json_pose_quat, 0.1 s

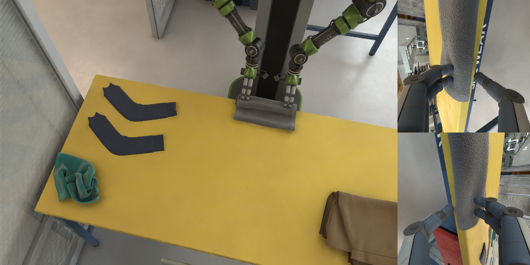R 310 -100 810, 86 -1 -50, 50 0 86, 34, tips 0 -26 145, 12 26 147, -12 25 147. L 311 98 809, 87 0 -49, -49 0 -87, 34, tips 0 27 145, 12 -25 146, -12 -25 146. Base. Camera 1325 -36 2328, -45 -14 -88, -23 97 -3
{"right": {"position": [0.310, -0.100, 0.810], "rotation": [0.355, 0.615, 0.611, 0.350], "gripper": 0.034, "thumb": [0.000, -0.026, 0.145], "index": [0.012, 0.026, 0.147], "middle": [-0.012, 0.025, 0.147]}, "left": {"position": [0.311, 0.098, 0.809], "rotation": [0.355, -0.611, 0.611, -0.357], "gripper": 0.034, "thumb": [0.000, 0.027, 0.145], "index": [0.012, -0.025, 0.146], "middle": [-0.012, -0.025, 0.146]}, "base": [0.000, 0.000, 0.000]}

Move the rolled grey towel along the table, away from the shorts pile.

{"right": {"gripper": 0.026, "thumb": [0.000, -0.022, 0.145], "index": [0.012, 0.021, 0.147], "middle": [-0.012, 0.020, 0.147]}, "left": {"rotation": [0.354, -0.611, 0.612, -0.356], "gripper": 0.025, "thumb": [0.000, 0.022, 0.145], "index": [0.012, -0.021, 0.146], "middle": [-0.012, -0.020, 0.146]}}
